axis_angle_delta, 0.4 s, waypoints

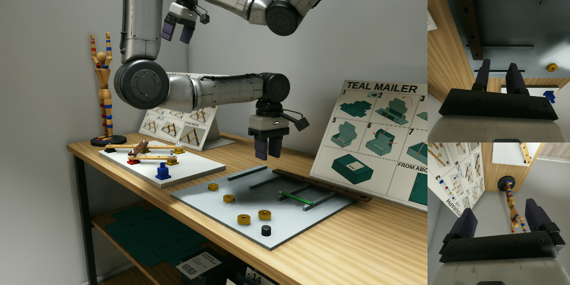R 494 237 396, 15 34 -93, -85 53 6, 94. L 138 -22 85, 0 0 -100, -48 88 0, 33. Camera -702 146 336, 97 -3 -25, -3 -100 -1

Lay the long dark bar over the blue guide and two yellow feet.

right position: 0.0 0.0 0.0
left position: -6.1 -11.3 -1.3; rotation: -0.02 -0.01 1.00 10.0
